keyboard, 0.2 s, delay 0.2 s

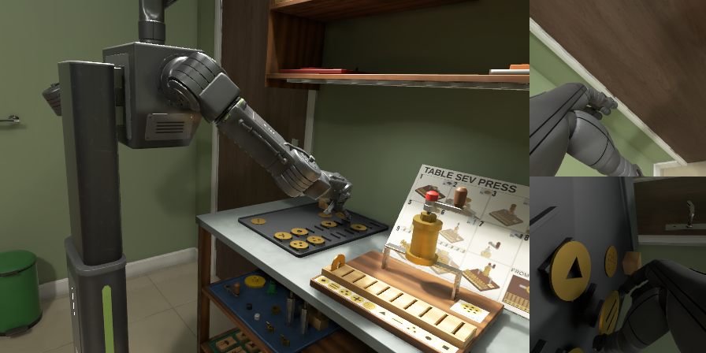R 303 421 1198, 61 74 30, -43 -1 90, 33, tips 12 7 104, 13 68 105, 5 38 53, -9 36 47, -18 35 43. L -463 64 1567, 16 94 30, -44 34 -83, 81, tips 13 10 103, 18 -89 104, 3 -90 105, -11 -90 102, -24 -88 86. Base. Camera 1304, 1 24 97, 100 -6 0

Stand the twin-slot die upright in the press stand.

R> a8 r18 s52 k2 e8 j10 x15
